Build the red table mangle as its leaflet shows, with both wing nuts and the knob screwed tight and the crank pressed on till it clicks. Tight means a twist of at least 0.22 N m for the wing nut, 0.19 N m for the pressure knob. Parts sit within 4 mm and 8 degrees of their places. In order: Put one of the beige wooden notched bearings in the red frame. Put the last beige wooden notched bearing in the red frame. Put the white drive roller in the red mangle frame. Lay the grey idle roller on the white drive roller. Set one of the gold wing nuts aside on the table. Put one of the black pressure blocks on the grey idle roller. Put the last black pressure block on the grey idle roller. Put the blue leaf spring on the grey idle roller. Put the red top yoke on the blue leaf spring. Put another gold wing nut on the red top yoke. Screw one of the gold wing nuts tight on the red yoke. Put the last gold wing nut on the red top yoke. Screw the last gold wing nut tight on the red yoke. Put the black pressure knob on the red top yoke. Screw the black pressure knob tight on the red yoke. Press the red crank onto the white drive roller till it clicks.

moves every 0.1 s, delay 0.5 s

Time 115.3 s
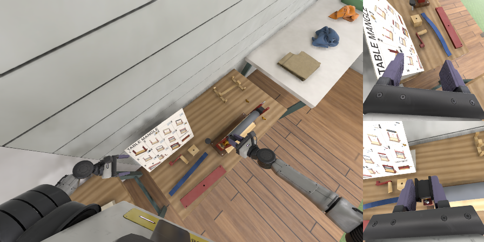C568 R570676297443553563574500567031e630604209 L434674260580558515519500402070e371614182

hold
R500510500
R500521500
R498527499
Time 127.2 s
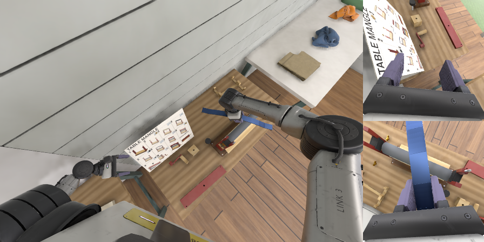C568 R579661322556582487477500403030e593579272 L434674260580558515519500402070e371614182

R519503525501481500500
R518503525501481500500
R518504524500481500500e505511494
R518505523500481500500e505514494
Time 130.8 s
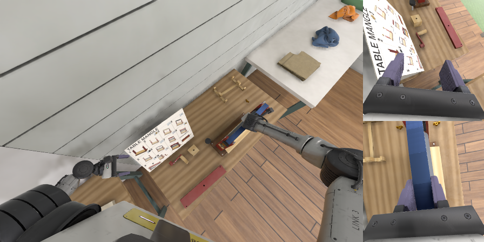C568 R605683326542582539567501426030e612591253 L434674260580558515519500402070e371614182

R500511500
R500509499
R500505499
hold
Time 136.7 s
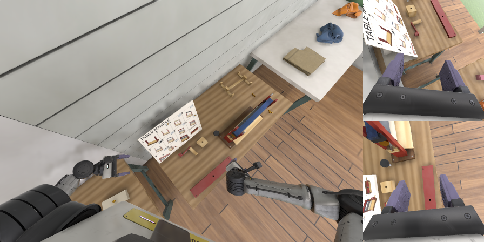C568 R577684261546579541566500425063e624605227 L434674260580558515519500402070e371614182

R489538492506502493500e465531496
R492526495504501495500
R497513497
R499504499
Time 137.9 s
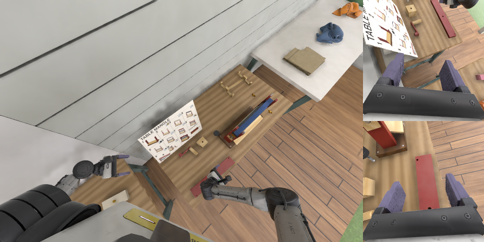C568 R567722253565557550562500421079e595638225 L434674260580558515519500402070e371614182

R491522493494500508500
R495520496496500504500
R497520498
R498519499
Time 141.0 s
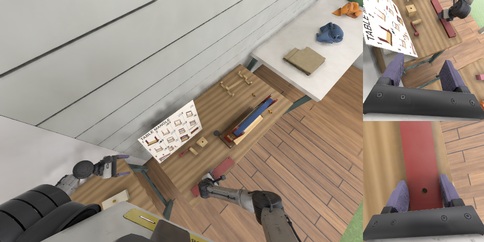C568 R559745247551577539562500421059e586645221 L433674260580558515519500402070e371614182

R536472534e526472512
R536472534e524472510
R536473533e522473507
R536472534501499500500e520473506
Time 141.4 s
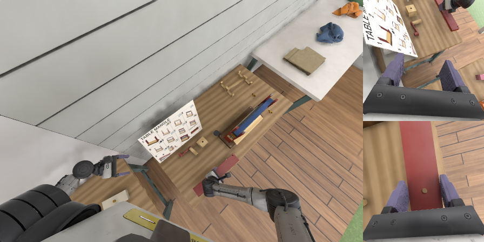C568 R564732252550577539562500421059e597637224 L433674260580558515519500402070e371614182

R535472534e519473506
R535472534
R535472534501500499500
R536472534
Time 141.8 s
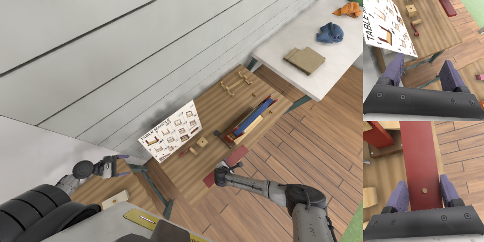C568 R579721267550577540563500422059e608626229 L433674260580558515519500402070e371614182

R536472533
R536472533501499499500
R535471534e508476508
R536471534
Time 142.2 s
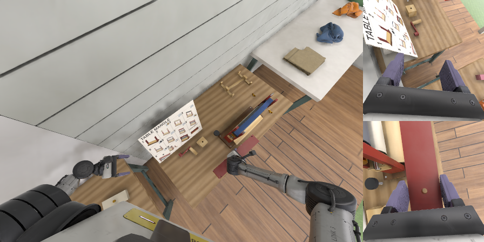C568 R593711281549577541564500423059e616614231 L434674260580558515519500402070e371614182

R535471534
R535472533
R535472533500499499500
R535471534
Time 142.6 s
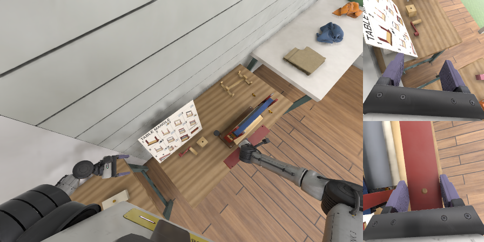C568 R608700295549577542564500424059e621605233 L433674260580558515519500402070e371614182

R535471534501499499500
R535471533
R535471533
R534472533501500500500e490487520
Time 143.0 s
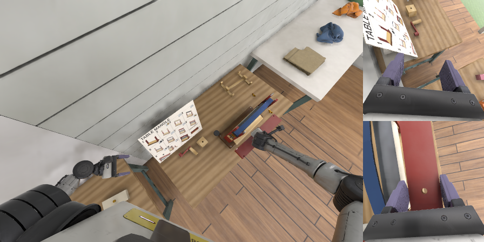C568 R623689310549577542565500424059e623597237 L433674260580558515519500402070e371614182

R532473531e488490521
R526478524501499499500e490495515
R518484516
R510491508
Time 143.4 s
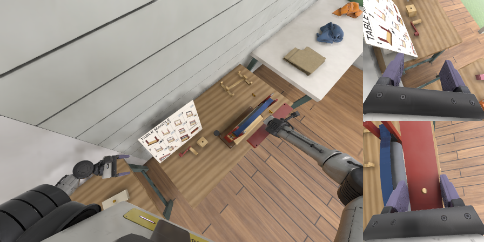C568 R637679324548577543566500425059e622591242 L433674260580558515519500402070e371614182

hold
hold
hold
hold
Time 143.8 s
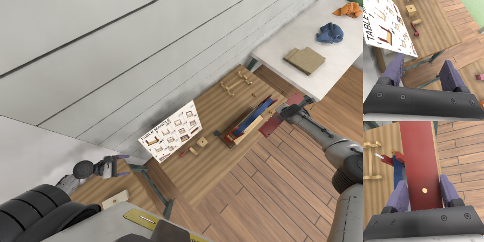C568 R650669337547577544567501426059e617588249 L434674260580558515519500402070e371614182

R501497501
R502497502
hold
R501497501500500500500
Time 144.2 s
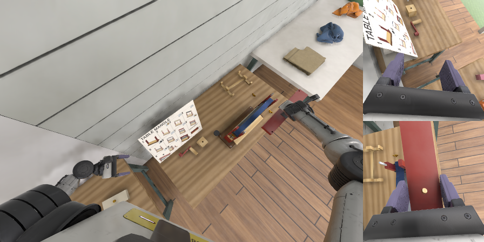C568 R652667339548576544567501426059e615588251 L433674260580558515519500402070e371614182

hold
hold
R489498502
R477500503
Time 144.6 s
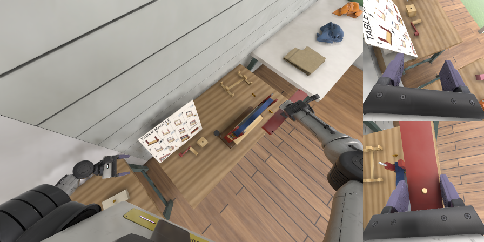C568 R652667339548576544567501426059e615588251 L433674260580558515519500402070e371614182

R462502505499500500500
R454503505
R452503506
R456503505
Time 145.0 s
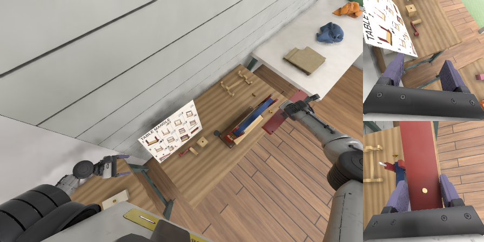C568 R652667339548576544567500426059e615588251 L433674260580558515519500402070e371614182

R466503504
R476502503e494500507
R487503502e495501506
R493504501e496502505
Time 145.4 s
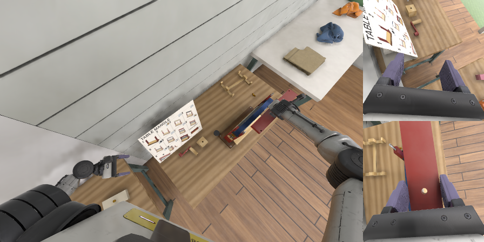C568 R636669340548576543567500425059e614588253 L433674260580558515519500402070e371614182

R497505501
R499504501
R500503500
R500503500
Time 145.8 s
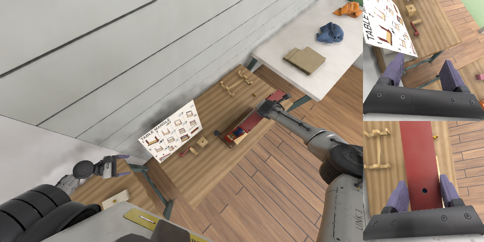C568 R623671341548577543567500425059e611589255 L433674260580558515519500402070e371614182

R500502500
hold
hold
hold
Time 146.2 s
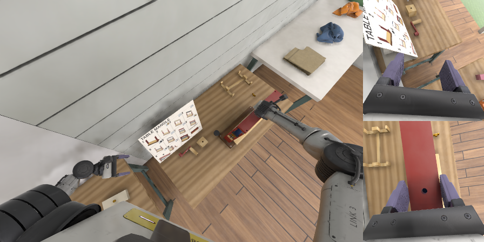C568 R621674342548577543567500426059e609590257 L433674260580558515519500402070e371614182

hold
R501502500
R501507500
R500510500
R500508501
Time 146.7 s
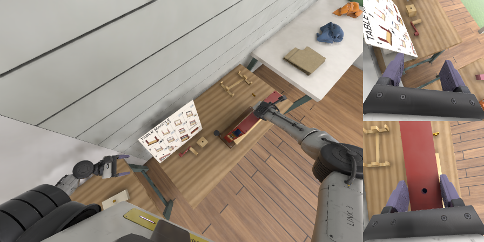C568 R621675342548577543567500426059e609591257 L433674260580558515519500402070e371614182

R500504501
R500499500500500500500
hold
hold
R501499501500500500520
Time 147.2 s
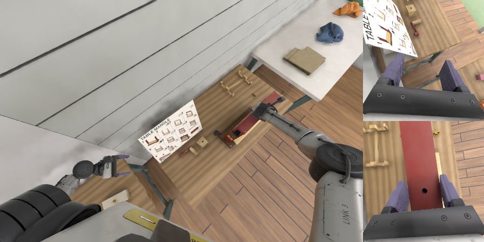C568 R621679341548577543567500426059e607593257 L433674260580558515519500402070e371614182

hold
hold
hold
R500501500
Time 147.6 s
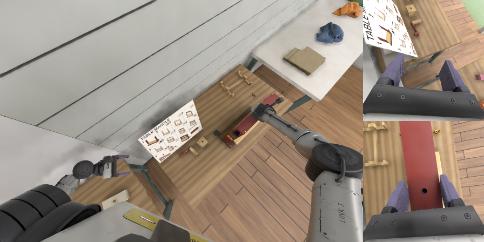C568 R621680341548577543567500426059e606595257 L433674260580558515519500402070e371614182

hold
R499499499
R500489500
R500478498
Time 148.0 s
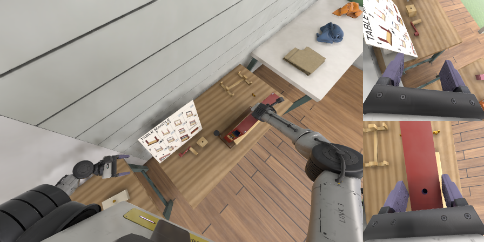C568 R622680342548577543567500426070e606595257 L434674260580558515519500402070e371614182

R496470491
R490471480
R483482467
R478494456e523487476
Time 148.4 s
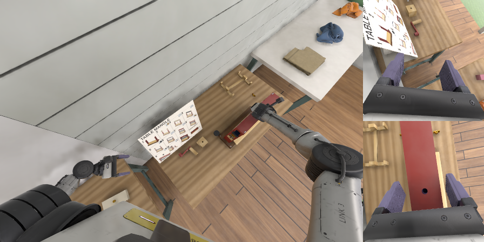C568 R621679342548577543567500426079e606595257 L434674260580558515519500402070e371614182

R476501452e519492478
R478502455
R483501465
R488501475
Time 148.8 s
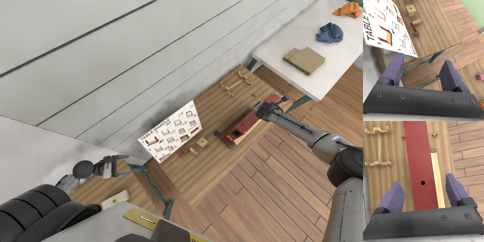C568 R619668336548577543567500426079e614586253 L434674260580557515519500402070e371614182

R493501487
hold
hold
R500501500
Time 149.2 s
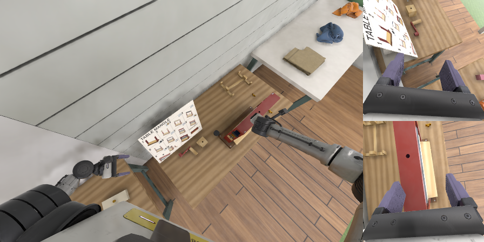C568 R610667317548577543567500426079e622582244 L434674260580557515519500402070e371614182

hold
hold
R499500499
R499501499
R499501499
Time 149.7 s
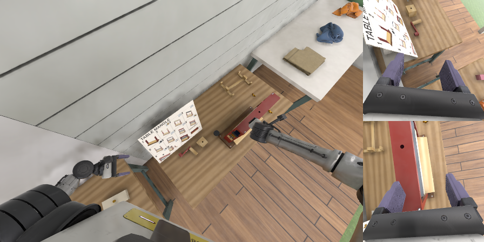C568 R607667313548577543567500426079e624583241 L434674260580558515519500402070e371614182

hold
hold
hold
B502499501
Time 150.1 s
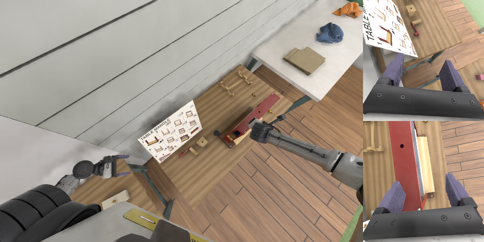C568 R607668312548577543567500426079e624583241 L434674260580558515519500402070e371614182

B506497503
B511494506
B518490510
B524486514
B530483517
B535480520
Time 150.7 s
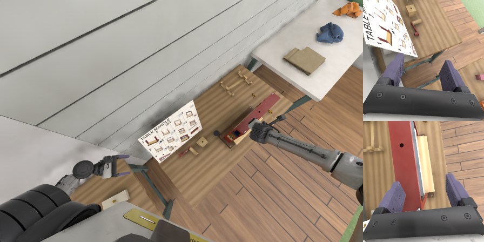C568 R607668312548577543567500426079e624583241 L433674260580558515519500402070e371614182

B540476523
B544472526
B549469528
B552466531
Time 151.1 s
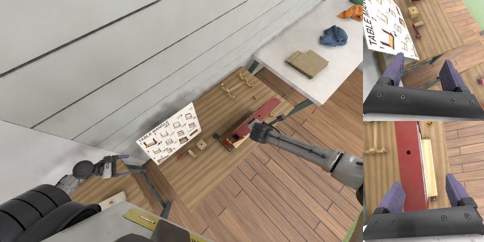C568 R607668312548577543567500426079e624583241 L433674260580558515519500402070e371614182

B554462533
B555458534
B557456535
B557454536
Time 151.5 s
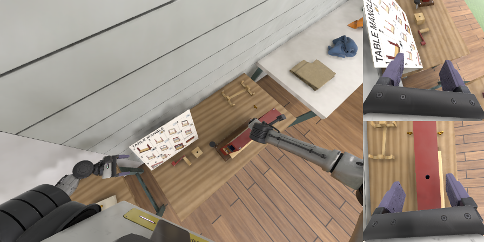C568 R607668312548577543567500426079e624583241 L433674260580558515519500402070e371614182

B557451537
B555449537
B554448536
B551448536
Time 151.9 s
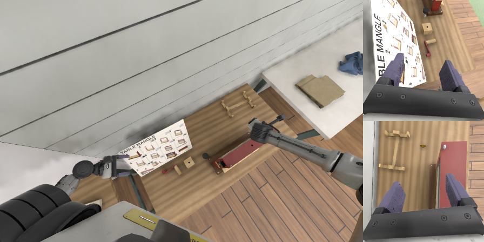C568 R607668312548577543567500426079e624583241 L433674260580558515519500402070e371614182

B549448535
B546449534
B542450532
B537452530
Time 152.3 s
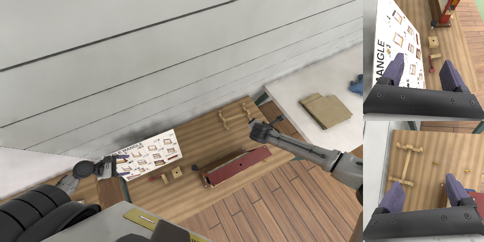C568 R607668312548577543567500426079e624583241 L434674260580558515519500402070e371614182

B534455528
B531459526
B526462523
B521467520
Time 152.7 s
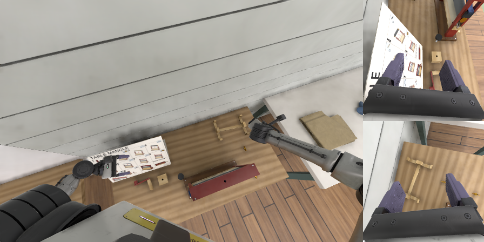C568 R607668312548577543567500426079e624583241 L434674260580558515519500402070e371614182

B518472517
B515478514
B511483510
B506489507
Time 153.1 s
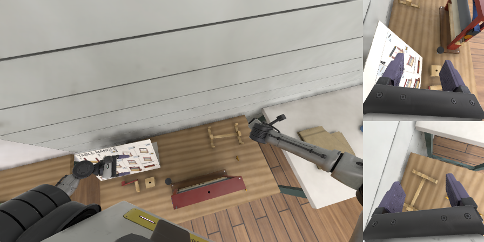C568 R607668312548577543567500426079e624583241 L434674260580558515519500402070e371614182

B503494503
hold
hold
hold
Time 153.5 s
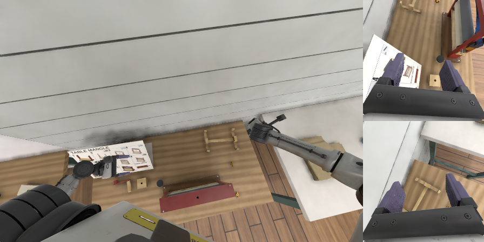C568 R607668312548577543567500426079e624583241 L434674260580557516519500402070e371614182

hold
hold
R500504496500504500465
R501508491499509501500
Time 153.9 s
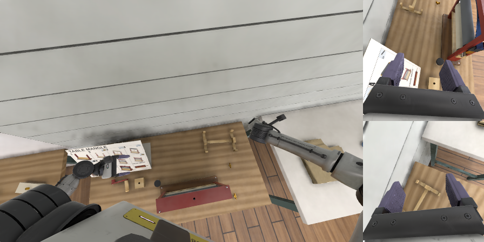C568 R607668312548577543567500426079e624583241 L434674260580558515519500402070e371614182

R501512487499513501500
R501514485499516501500
R500517483499518502500
R499518484499519502500
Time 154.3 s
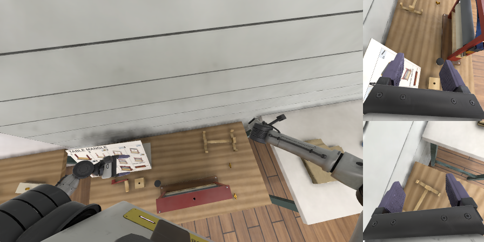C568 R607668312548577543567500425079e624583241 L434674260580558515519500402070e371614182

R498518484499519502500
R496518486499519502500
R495519486499519502500
R494519487500519502500
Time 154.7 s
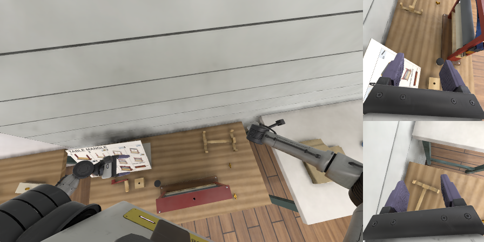C568 R607673306554578531550500414053e623588241 L434674260580558515519500402070e371614182

R494519486500519502500
R494519486500519502500e491513504
R494519487500519502500
R493518488500519503500
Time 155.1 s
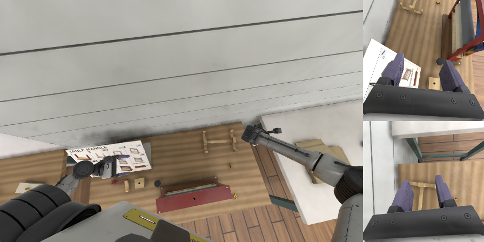C568 R607680301558580517528500404044e620593242 L434674260580558515519500402070e371614182

R494518487500519503500
R494519486500518502500
R493519487501518502500
R493519487501519502500
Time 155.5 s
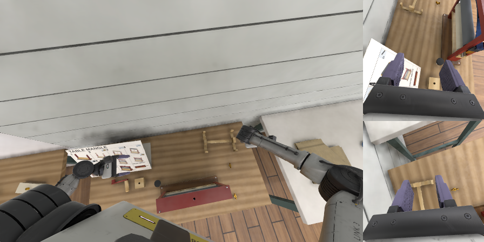C568 R604688295558582500500500400044e617600243 L434674260580558515519500402070e371614182

R493519487501519502500
R493519487501519502500
R493518487501519502500
R493518488502519502500
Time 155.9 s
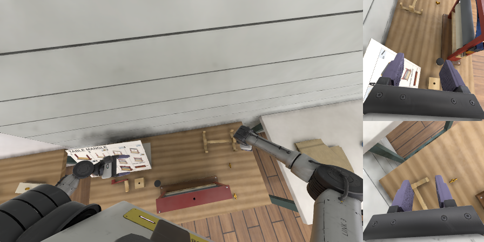C568 R602696289553584485473500404044e613607243 L434674260580558515519500402070e371614182

R493519488502518502500
R493519487502518502500
R492518488502519502500
R492518488502519501500
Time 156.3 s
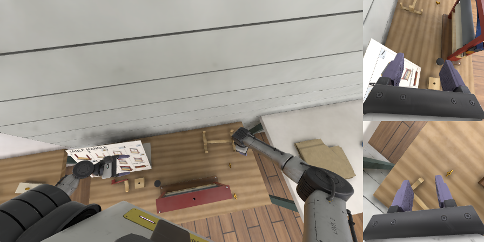C568 R599704284544585473448500415044e610613241 L434674260580558515519500402070e371614182

R492519488501519501500e494510496
R493519489502518501500e494510495
R493518489502519501500e494511493
R493518488502519501500
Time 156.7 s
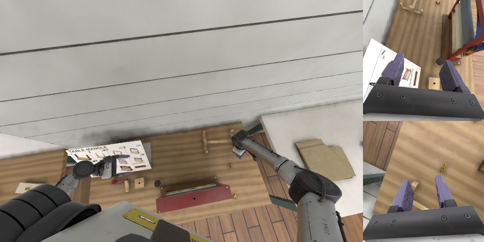C568 R596712279533587464427500432044e607619239 L434674260580558515519500402070e371614182

R493518489502518501500
R493517490503517501500
R495513492502514500500
R497509494501509500500
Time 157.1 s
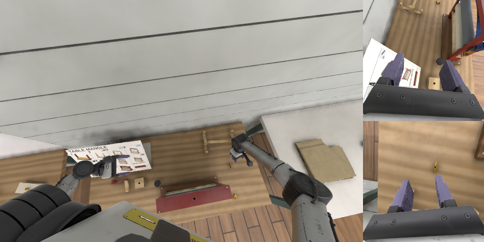C568 R593720274521589459411500455044e605624236 L434674260580558515519500402070e371614182

R498505498501505500500
hold
hold
hold
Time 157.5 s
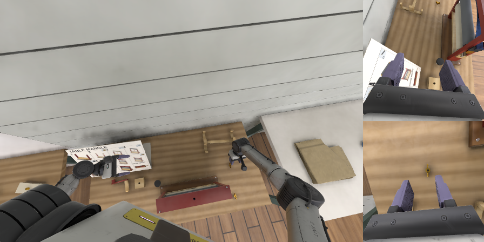C568 R590727269508590458402500480044e602629232 L434674260580558515519500402070e371614182

hold
hold
R500499500
hold
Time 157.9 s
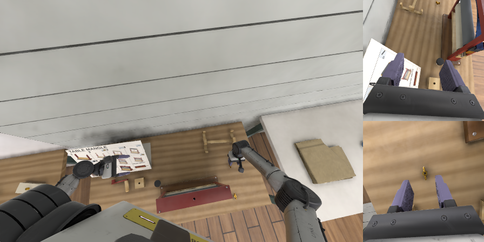C568 R589730267504591458401500489044e602630231 L434674260580558515519500402070e371614182

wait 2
R500504499504500501500
R500508497509500501500
R501513495513500501500
R500516495516499501500
R500517495518500502500
